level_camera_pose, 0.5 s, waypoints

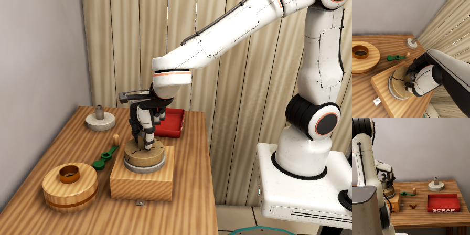R -78 486 766, 0 100 0, -43 0 90, 25, tips 21 41 176, 34 88 178, 8 87 178, -14 58 85, -30 57 76. Base. Camera 641, 2 47 88, 100 -4 0
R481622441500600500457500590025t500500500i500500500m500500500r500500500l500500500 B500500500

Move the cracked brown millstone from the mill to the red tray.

R480617441499600499457501590010t504538487i497481494m499481492r499501495l500502496
